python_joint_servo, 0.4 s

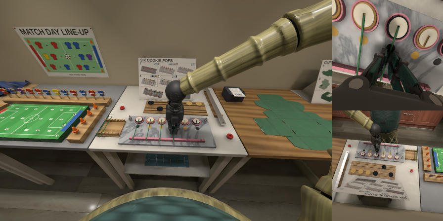R joints 138 24 49 129 -60 -54 79, 520 -20 42, 1 0 -100, 0 -100 0, 15. Torso joints 467. Camera 135 3 503, 75 3 -66, 4 -100 0
arm.servo_j([2.415, 0.411, 0.859, 2.251, -1.055, -0.936, 1.383])
arm.gripper.move(0.015)
torso.move(0.467)

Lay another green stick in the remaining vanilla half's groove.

arm.servo_j([2.438, 0.415, 0.886, 2.237, -1.011, -0.969, 1.363])
torso.move(0.466)
